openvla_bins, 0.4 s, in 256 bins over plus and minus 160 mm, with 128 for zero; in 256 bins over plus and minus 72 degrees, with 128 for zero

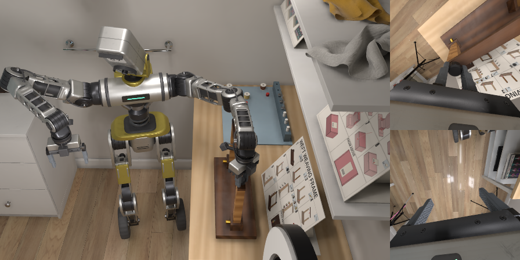R -480 123 1491, 0 73 68, 99 -12 12, 110. L 173 188 1431, 0 73 68, 74 -46 49, 29. Base. Camera 1437, 0 -73 -68

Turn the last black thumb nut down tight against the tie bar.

128 128 128 128 128 128 255 128 128 128 127 150 148 0 128 128 128
